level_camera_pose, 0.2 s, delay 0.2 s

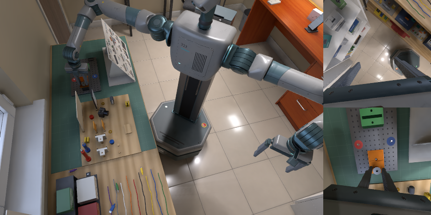R -473 1084 881, 0 100 0, 100 0 3, 35. L 519 839 281, 0 100 0, -87 0 48, 128. Base. Camera 1928, 4 84 54, 100 -5 0
R382771470500600500600500503035 L630710320500600500413500548128 B500500500

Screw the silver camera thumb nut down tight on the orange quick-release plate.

R382771470500600500552500586039
